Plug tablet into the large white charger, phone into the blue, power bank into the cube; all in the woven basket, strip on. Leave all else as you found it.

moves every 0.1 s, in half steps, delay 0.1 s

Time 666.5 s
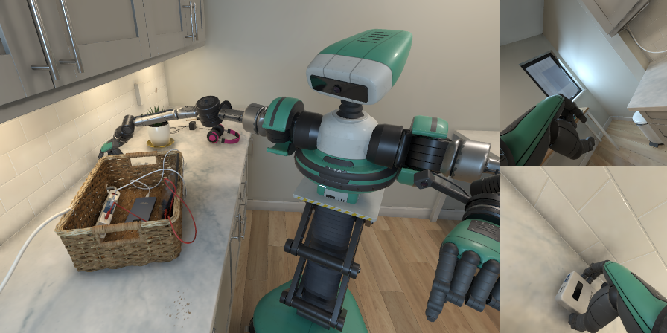C528 R352644521499598520400499503062t515509624i524587625m506585625r490540566l478539559e460580514 L560583309460582459557558558017t515476625i515431625m506456574r490460566l478461559e672575371

Rt500498500i500495500m500495500
Rt500498500i500495500m501500500
R500502500i500495500m500501500
Ri500495500
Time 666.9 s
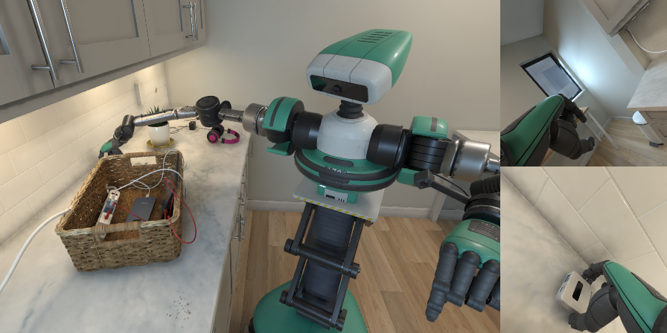C528 R352643521499598520400499503060t515508624i523582625m506583625r490540566l478539559e460580514 L560583309460582459557558558017t515476625i515431625m506456574r490460566l478461559e672575371

Ri500495500
Ri500495500
hold
Ri500495500
Rt500512500m500495500r500500499l501500499
Rt501525497i499489499m500489498r500500497l501500497
Rt502534494i499484498m500485497
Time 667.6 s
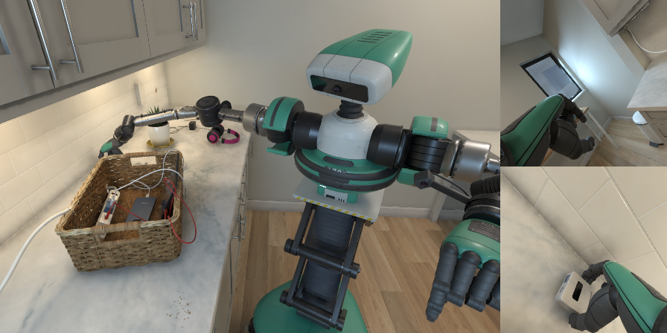C528 R352643521499598520400498503055t515510624i523581625m506581625r490540565l479539558e460580514 L560583309460582459557558558017t515476625i515431625m506456574r490460566l478461559e672575371

Ri499483497m500486496r500500497
Rt502532494i499480497m500483496r500500497l501501498
Rl501501498
Rt502532493r500500497l500501498
hold
Rt503533493i498481497m499484496r500501497l500500498
R500498500
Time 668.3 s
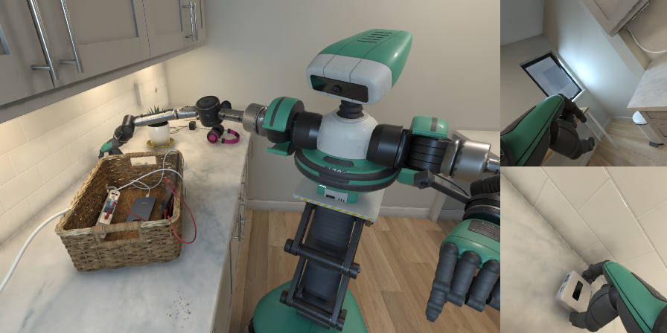C528 R352643521499598520400498503054t515511624i524580625m507580625r490540560l479540554e460580514 L560583309460582459557558558017t515476625i515431625m506456574r490460566l478461559e672575371

R498490501r500501498l500501498
R498478501
R500468500r500501498
R502460499
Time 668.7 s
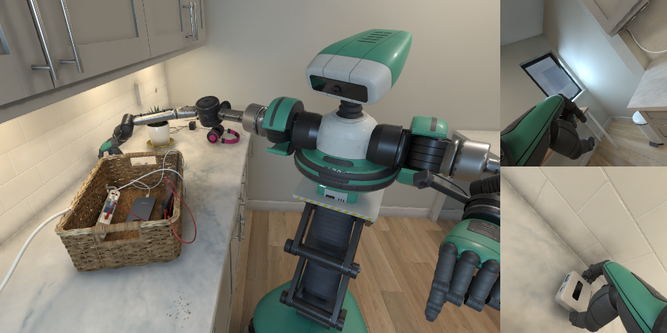C528 R352641521500598521400499503054t515511625i523580625m506580625r490541557l478541552e460580514 L559583309460582459557558558017t515476625i515431625m506456574r490460566l478461559e672575371

R502456499
R501466502r499502499l500501499
R501484502
hold
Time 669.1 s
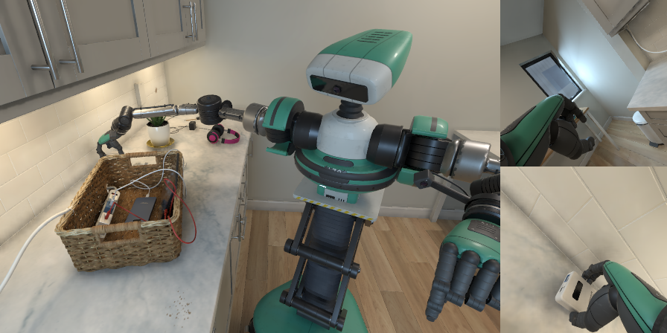C528 R352634521499598520400499503054t515511625i523580625m506580625r490542556l478542551e461579515 L560583309460582459557558558017t515476625i515431625m506456574r490460566l478461559e672575371

R500498500
hold
R515488491
R542472476
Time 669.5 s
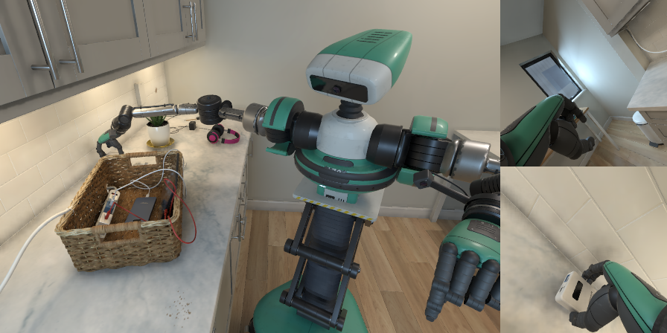C528 R353633520500598520400499503054t515511625i523580625m506580625r490543556l478542551e462578517 L560583309460582459557558558017t515476625i515431625m506456574r490460566l478461559e672575371

R564460468
R573456466e553476561
R576460469
R579466475
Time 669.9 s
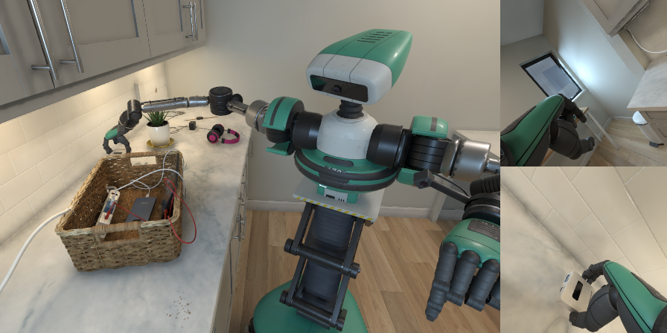C528 R365626514499598521400498503054t515511625i523580625m506580625r490543556l478542551e470573527 L560583309460582459557558558017t515476625i515431625m506456574r490460566l478461559e672575371

R581474480501500497500
R584480485
R586484491
R587486493
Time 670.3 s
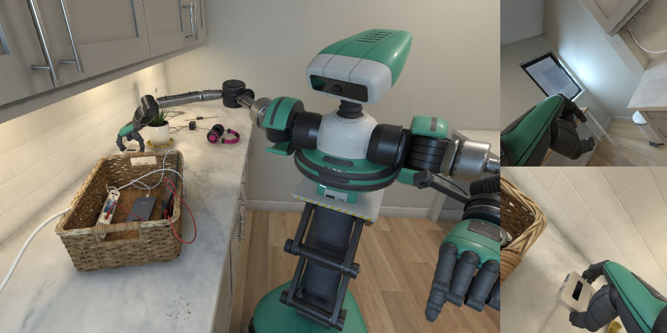C528 R384621510499598521400499503054t515511625i523580625m506580625r490543556l478542551e486567539 L560583309460582459557558558017t515476625i515431625m506456574r490460566l478461559e672575371

R588488494e566492533
R588490494
R569492497
R534496497
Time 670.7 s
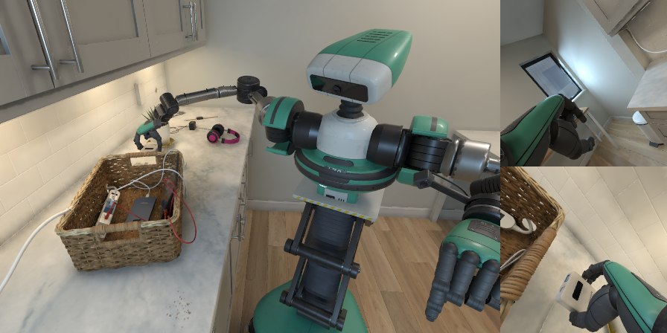C528 R400619510499598521400499503054t515511625i523580625m506580625r490543556l478542551e496566544 L560583309460582459557558558017t515476625i515431625m506456574r490460566l478461559e672575371

R508498498
hold
hold
hold
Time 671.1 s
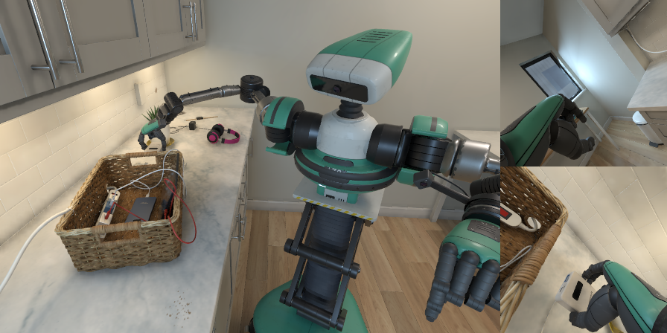C528 R402619509500598520400500503054t515511625i523580625m506580625r490543556l478542551e500565545 L559583309460582459557558558017t515476625i515431625m506456574r490460566l478461559e672575371

hold
R501496502
R501496502
hold
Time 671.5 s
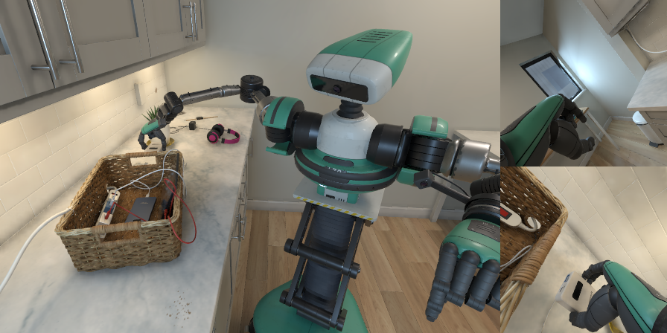C528 R403618510500598520400500503054t515511625i523580625m506580625r490543556l478542551e500565545 L560583309460582459557558558017t515476625i515431625m506456574r490460566l478461559e672575371

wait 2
R501498497
R500498496 B500500499
R499498494500498500500 B500499498
R500498491 B500499497
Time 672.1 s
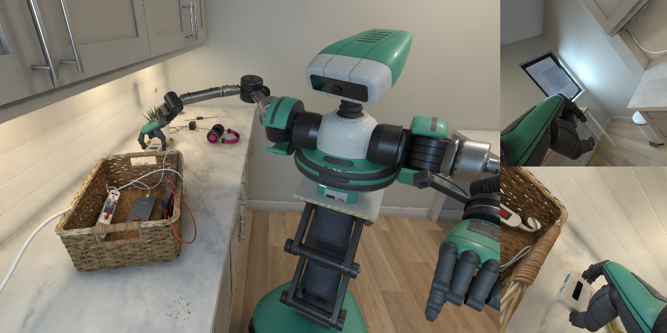C528 R403618509500598520400500503054t515511625i523580625m506580625r490543556l478542551e500565545 L559583309460582459557558558017t515476625i515431625m506456574r490460566l478461559e671575371

R499500489 B499499496
R498500486500498500500 B499499495
R499498483 B499498494
R498498481501496502500 B500498493
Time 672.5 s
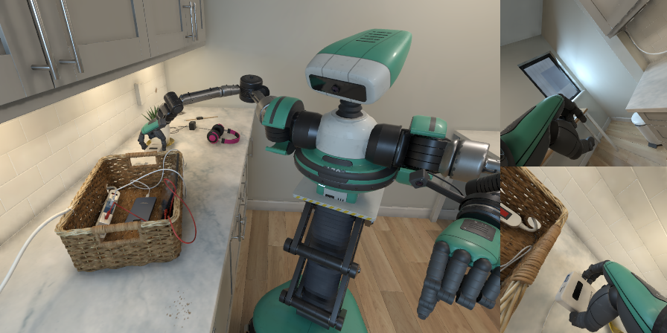C528 R403618509500598520400500503054t515511625i523580625m506580625r490543556l478542551e499565546 L557583310459582459558558557017t515476625i515431625m506456574r490460566l478461559e670575370

R497498479 B500498492
R497498475500496500500 B499498492
R498498472 B499498491
R498498472500496500500 B499498490
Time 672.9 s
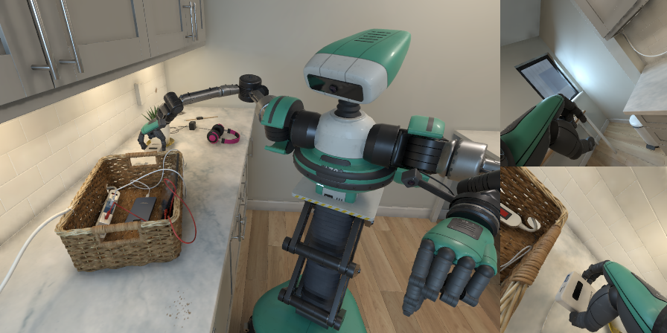C528 R402619509500598521400499503054t515511625i523580625m506580625r490543556l478542551e498565548 L552583311458582460560557556017t515476625i515431625m506456574r490460566l478461559e667575369

R497498470500496500500 B499497489
R497498466500494500500 B499497489
R495498465500494500500 B499497488
R496498462500494500500 B499497486
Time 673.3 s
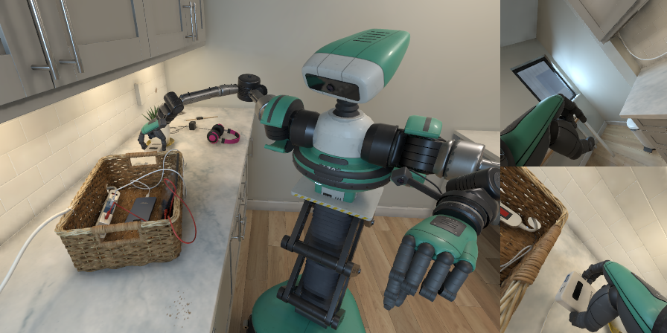C528 R402619509500598521400499502054t515511625i523580625m506580625r490543556l478542551e496565550 L547583313457582462561558554017t515476625i515431625m506456574r490460566l478461559e663575367

R497498460500496500500 B498496486
R496498458500494500500 B498496485
R495498456500494500500e477510493 B499496485
R495498456500494500500 B499496484
